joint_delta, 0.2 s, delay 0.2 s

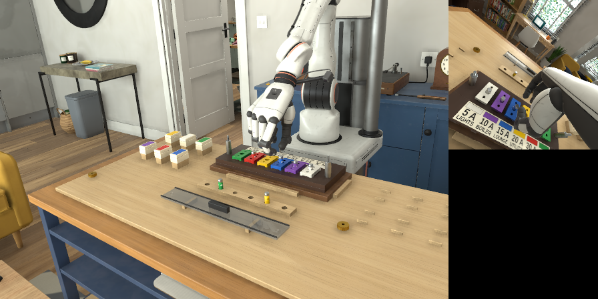R joints -12 -18 136 -25 29 18, 506 84 931, 3 -1 -100, 100 1 3, 14, tips 24 42 154, 25 92 156, 9 61 105, -14 58 93, -30 56 83. Torso joints 407. Base. Camera 1372 619 1358, -71 -60 -37, -62 78 -7

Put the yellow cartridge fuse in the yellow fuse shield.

R484636368483514526499t500500500i500500500m500500500r500500500l500499502
